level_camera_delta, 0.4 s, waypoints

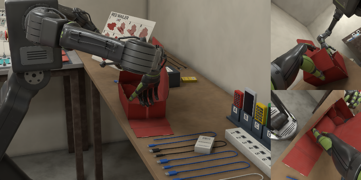R 45 604 1421, 13 95 -29, -27 31 91, 0, tips 64 96 79, 23 80 105, 5 84 111, -13 78 106, -32 68 91. L -18 566 1713, 28 46 -84, -15 89 44, 96, tips 15 14 122, 24 -106 124, 6 -106 125, -10 -40 66, -22 -39 60. Base. Camera 1471, 0 35 94, 100 1 0

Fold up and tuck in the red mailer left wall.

R499509496496500501500t500500500i502503502m499501500r498503502l500501500 L505492478507500502497t500492503i500506502m500505500r500500500l500500500
